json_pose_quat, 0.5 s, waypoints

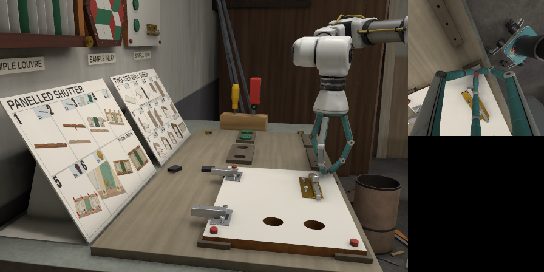R 318 -314 50, 0 0 -100, -16 99 0, 10, tips 0 -11 200, 11 5 199, -10 5 199. Base. Camera 890 503 360, -28 -93 -23, -96 29 1
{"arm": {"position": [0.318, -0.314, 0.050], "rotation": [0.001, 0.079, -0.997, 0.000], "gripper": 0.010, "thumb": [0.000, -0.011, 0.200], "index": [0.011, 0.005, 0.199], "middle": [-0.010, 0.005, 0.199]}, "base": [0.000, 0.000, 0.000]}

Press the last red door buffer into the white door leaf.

{"arm": {"position": [0.318, -0.313, 0.048], "gripper": 0.000, "thumb": [0.000, -0.008, 0.199], "index": [0.005, 0.003, 0.197], "middle": [-0.005, 0.003, 0.198]}}
